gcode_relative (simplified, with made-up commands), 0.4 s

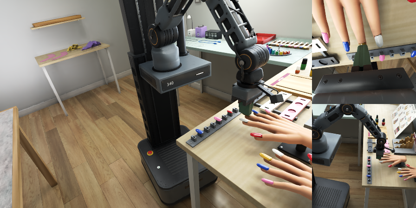R 523 67 873, -1 0 -100, 18 -98 0, 0. Base. Camera 913 -390 1271, -81 28 -51, 41 90 -15

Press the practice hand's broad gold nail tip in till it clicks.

G91 G1 X-3.0 Y-0.3 Z-12.7
